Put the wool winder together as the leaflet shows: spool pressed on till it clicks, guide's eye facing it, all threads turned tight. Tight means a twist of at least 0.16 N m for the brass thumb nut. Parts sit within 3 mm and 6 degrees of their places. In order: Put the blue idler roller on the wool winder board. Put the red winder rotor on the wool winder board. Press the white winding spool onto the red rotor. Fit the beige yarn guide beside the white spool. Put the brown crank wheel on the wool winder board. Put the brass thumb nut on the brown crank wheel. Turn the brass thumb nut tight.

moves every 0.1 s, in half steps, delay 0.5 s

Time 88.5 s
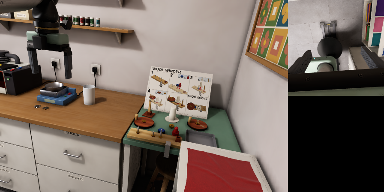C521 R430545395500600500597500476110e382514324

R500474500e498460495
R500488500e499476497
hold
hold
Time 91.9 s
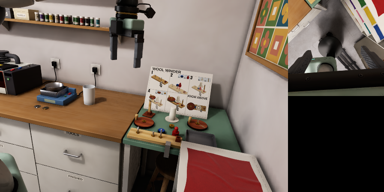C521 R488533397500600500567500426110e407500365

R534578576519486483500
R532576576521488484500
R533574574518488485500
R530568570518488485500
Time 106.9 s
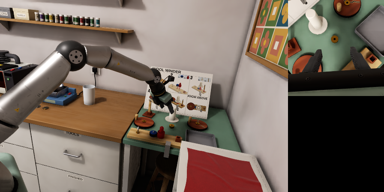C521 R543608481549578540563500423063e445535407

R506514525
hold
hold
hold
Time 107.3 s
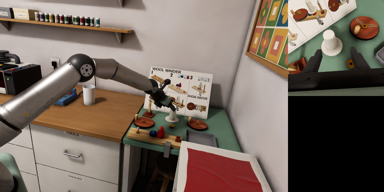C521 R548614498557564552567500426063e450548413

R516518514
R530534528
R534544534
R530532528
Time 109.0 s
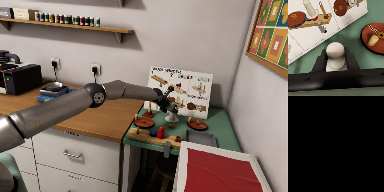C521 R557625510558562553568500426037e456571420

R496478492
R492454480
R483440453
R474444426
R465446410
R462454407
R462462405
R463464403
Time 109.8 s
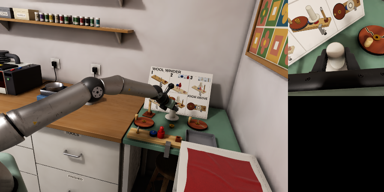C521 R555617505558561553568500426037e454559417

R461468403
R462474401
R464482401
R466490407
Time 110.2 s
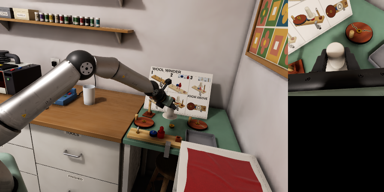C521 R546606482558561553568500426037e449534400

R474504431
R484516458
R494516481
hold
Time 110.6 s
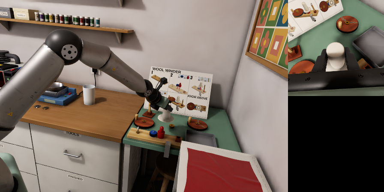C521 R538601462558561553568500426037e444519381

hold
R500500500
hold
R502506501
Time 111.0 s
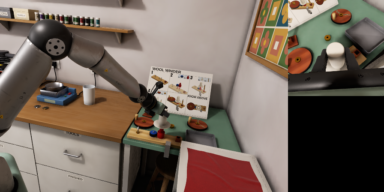C521 R534603452558561553568500426037e444516371

R502514501
R502526501
R500538500
R500540500
R500534500
R500520500
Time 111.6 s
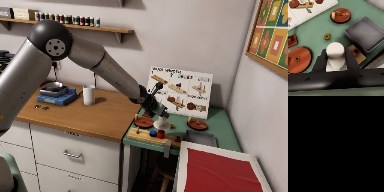C521 R534604452558562553568500426037e445517371

hold
hold
R500516500
R500522500
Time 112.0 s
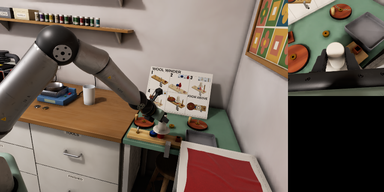C521 R534612452558561553568500426037e449520371

R500530500
R500536500
R500536500
R499534497
R499522497
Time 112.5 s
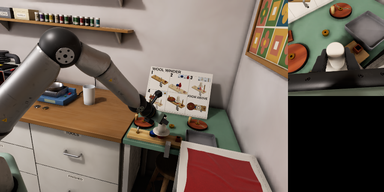C521 R534612452559560554568500426037e450520371

R501510498
R500506500
hold
hold
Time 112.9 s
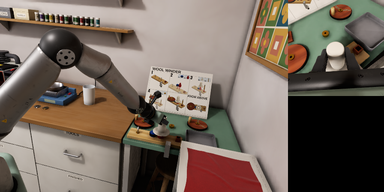C521 R534612452560559555568499426037e450521370

R498506499499500502517
hold
hold
hold
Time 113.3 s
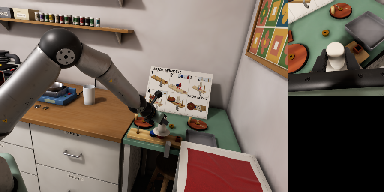C521 R534612452559561554568500426037e449520371

hold
hold
R500478500
R500452500
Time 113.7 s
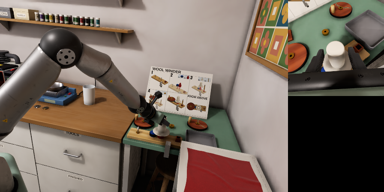C521 R534613452558561554568500426054e450520371

R497428509497498503500
R494416523494494504500
R484426550493488508500
R477450575490484511485
R473480592488482510500
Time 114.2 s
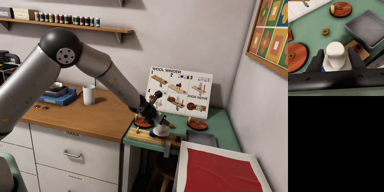C521 R534608452558561554568500426054e447518371

R468500599486480510500
R471516598486482510500
R471526598486482510500
R471532596486482510500
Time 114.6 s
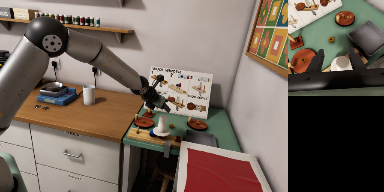C521 R532594460551566554572500431054e440515377

R473536592486482508500
R471540592486482508500
R473540584489486507500
R480534567494490504500
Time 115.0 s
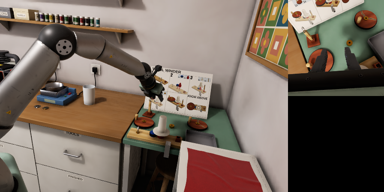C521 R525594482538576553582500442039e443523392

R487522546497496501500
R495512524
R497504508
hold
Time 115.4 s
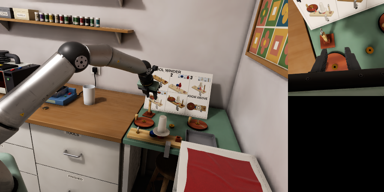C521 R519604504524584548589500455039e447538407

hold
R505516510
R510534521
R511548528
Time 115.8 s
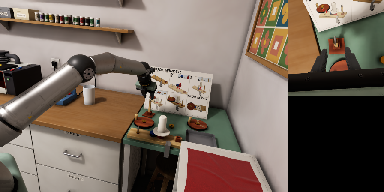C521 R517607511523585547590500456039e448544413

R511546528
R510542525
R510534519
R507520511
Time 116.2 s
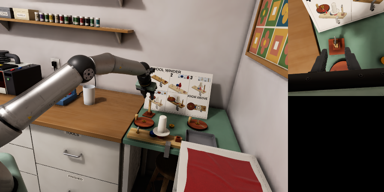C521 R518611513523585547590500456039e449548415

hold
hold
R500498500500500500462
hold
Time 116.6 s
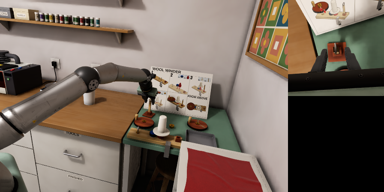C521 R520619518523585547590500456039e451559420

hold
hold
hold
hold
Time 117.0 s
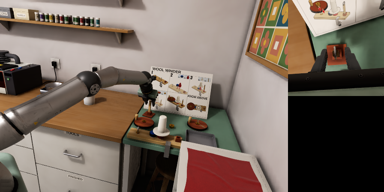C521 R521621519523585548590500456036e451560420

R500478500
R501456496
R512444474
R526450448500498500500
R536462424500494500500
R542478413500492500500
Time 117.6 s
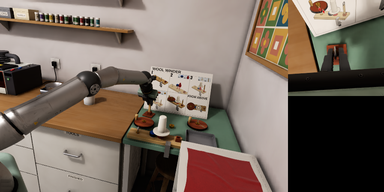C521 R521620519523585547590500456011e451560420

R545490408500490500500
R545494408500490500500
R545496408499490502500
R545498408499492502500
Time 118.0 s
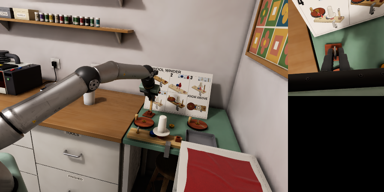C521 R526608508522585548591500458011e453550412

R545502408500492500500
R544502410500490500500
R545506408500490500500
R545508408500492500500
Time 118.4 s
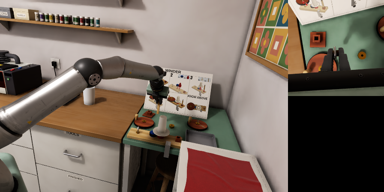C521 R534607490519585550593500464011e459542398

R543510411499492502500
R539514416499494502500
R532516435500496500500
R520514456
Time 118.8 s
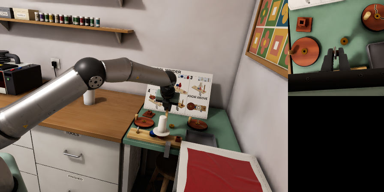C521 R543607470516585551596500471011e464541384

R511512481
hold
hold
R500498500
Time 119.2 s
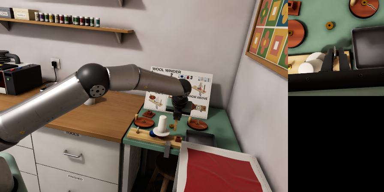C521 R552609451513585551597500476011e469543374

hold
hold
R500506500
R500512500
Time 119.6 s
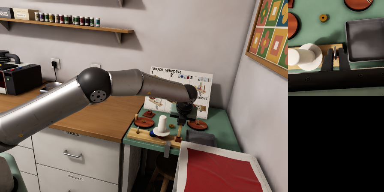C521 R554611447512585552597500476011e470544373

R500522500500498500500
R500526500
R500526500500500500500
R498522499
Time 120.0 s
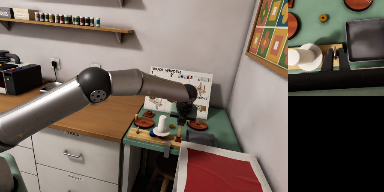C521 R554612447512585551597500476011e470544373

R500514500
hold
hold
R500504500500500500517
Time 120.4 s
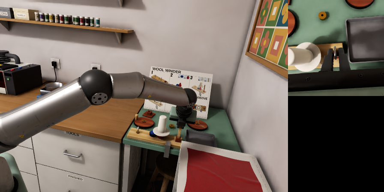C521 R554617447512585552597500477011e471546373

hold
hold
hold
hold
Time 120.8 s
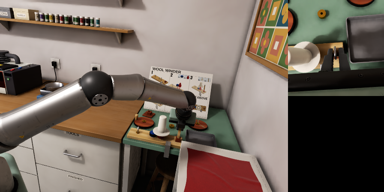C521 R554618447512585552597500477011e471546372

hold
R500474500
R500448500
R497422501
R493416508497502501500
R465444532494504504500
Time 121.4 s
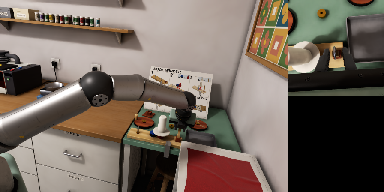C521 R554619447512585552597500477028e471546372

R437486560488508509500
R427514571481514512500
R425524571478518513500
R425530566476518513500
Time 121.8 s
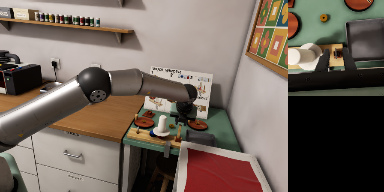C521 R554606447512585551597500476028e468541374

R427532567476518513516
R427534567474520512500
R427536567475520510500
R427534567476520508500
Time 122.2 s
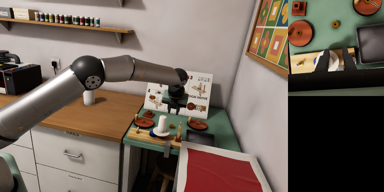C521 R541603460510591541595504468028e461537386

R427538565476520508500
R430538564476518508500
R433534561480516508500
R445530550488510504500
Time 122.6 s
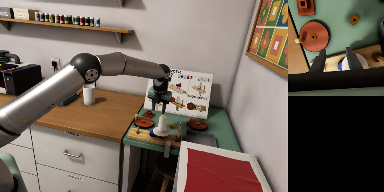C521 R522611477505598520588505452044e454541403

R461522537494504500500
R480510518
hold
hold
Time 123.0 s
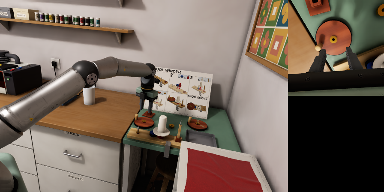C521 R509618489501600504580502441044e449555420

hold
R496508488499502502500
R491518478
R494532483
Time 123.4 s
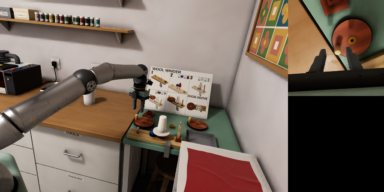C521 R502622496501600500578499438044e447560424

R498548495
R500550500
R500538500
R500522500
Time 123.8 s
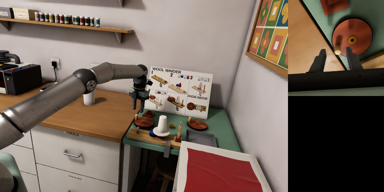C521 R501624493500600500578500437044e446556422

hold
hold
R500498500502500501460
R500500500502500501460
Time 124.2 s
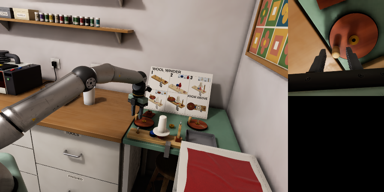C521 R501633493500600500578500437044e447557423

R500500500500500500464
hold
hold
hold
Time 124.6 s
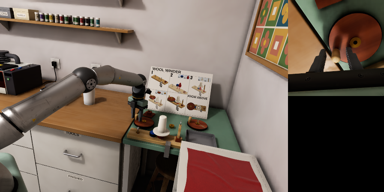C521 R501635493500600500578500437044e447557422

R500478500
R498454495
R494432475
R490428452500498500500
R484442428
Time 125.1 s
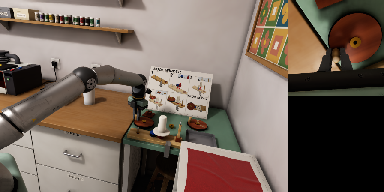C521 R501634493500600500578500437017e447557422

R477466413498498499500
R475486406498498499500
R478500409500498500500
R483508425
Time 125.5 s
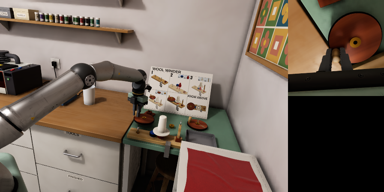C521 R500624489500600500578500437017e445546417

R487508448
R493506474
hold
hold
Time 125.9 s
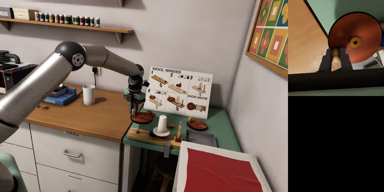C521 R495618470500600500579500439017e439527403

hold
R502504501
R502512501
R502526501
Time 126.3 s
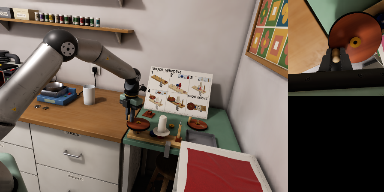C521 R492619460500600500579500439017e437523399

R500538500
R500540500
R500534500
R500520500
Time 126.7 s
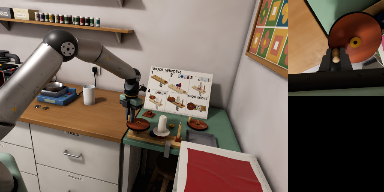C521 R492620461500600500579500439017e438523399

hold
R500502500
hold
R500502500500500500517
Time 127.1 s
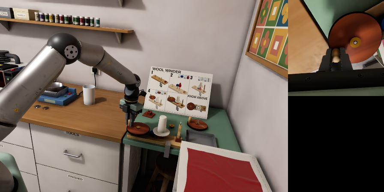C521 R492628461500600500579500439017e440526401

hold
hold
hold
hold
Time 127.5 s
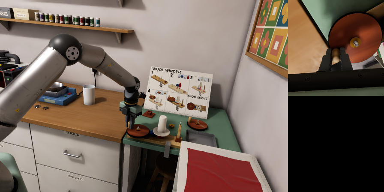C521 R492629461500600500579500439017e440526402

hold
R500476500
R502450501
R515426506503502499500
R534416511506504496522
R563430521512508490500
R587456530517510487500
